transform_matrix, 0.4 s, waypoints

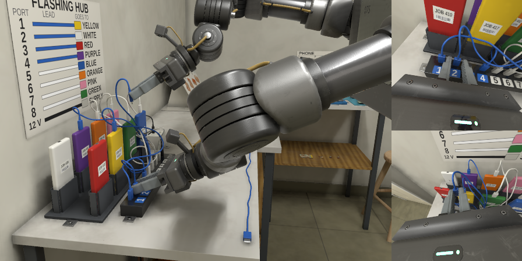R 649 -7 254, 79 29 -54, 34 -94 0, 11. L 632 52 46, 91 -4 -42, -4 -100 0, 25. Base. Camera 416 777 394, 11 -95 -28, -99 -11 0
right matrix: 0.505 0.341 0.793 0.649 0.183 -0.940 0.288 -0.007 0.843 -0.001 -0.537 0.254; gripper: 0.011
left matrix: 0.422 -0.045 0.905 0.632 -0.022 -0.999 -0.039 0.052 0.906 -0.003 -0.423 0.046; gripper: 0.025
base: 0.000 0.000 0.000

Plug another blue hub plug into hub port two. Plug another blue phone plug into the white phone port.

right matrix: 0.503 0.317 0.804 0.652 0.168 -0.949 0.268 0.000 0.848 0.001 -0.530 0.252; gripper: 0.000
left matrix: 0.447 -0.138 0.884 0.590 -0.067 -0.990 -0.121 0.058 0.892 -0.005 -0.452 0.067
